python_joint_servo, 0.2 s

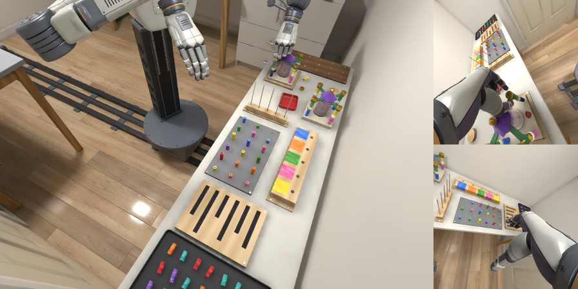R joints 91 46 -70 123 -114 97 -110, 503 -149 1088, 0 0 -100, 100 0 0, 96, tips 15 -12 123, 21 106 124, 4 106 125, -13 107 122, -28 104 102. L joints 108 78 -120 112 110 -45 -37, 469 302 922, 0 0 -100, -51 86 0, 14, tips 14 -26 124, 15 -68 125, 6 -43 74, -10 -40 66, -21 -39 59. Torso joints 673. Base. Camera 1014 -471 1517, -44 38 -81, 61 79 4
right.servo_j([1.589, 0.808, -1.215, 2.139, -1.990, 1.692, -1.913])
right.gripper.move(0.096)
right.move_thumb(0.015, -0.012, 0.123)
right.move_index(0.021, 0.106, 0.124)
right.move_middle(0.004, 0.106, 0.125)
right.move_ring(-0.013, 0.107, 0.122)
right.move_little(-0.028, 0.104, 0.102)
left.servo_j([1.877, 1.355, -2.092, 1.954, 1.924, -0.785, -0.638])
left.gripper.move(0.014)
left.move_thumb(0.014, -0.026, 0.124)
left.move_index(0.015, -0.068, 0.125)
left.move_middle(0.006, -0.043, 0.074)
left.move_ring(-0.010, -0.040, 0.066)
left.move_little(-0.021, -0.039, 0.059)
torso.move(0.673)
base.move(0.000, 0.000, 0.000)

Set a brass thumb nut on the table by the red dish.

right.servo_j([1.589, 0.808, -1.215, 2.138, -1.990, 1.691, -1.914])
left.servo_j([1.788, 1.257, -2.005, 1.789, 2.200, -1.002, -1.175])
left.gripper.move(0.015)
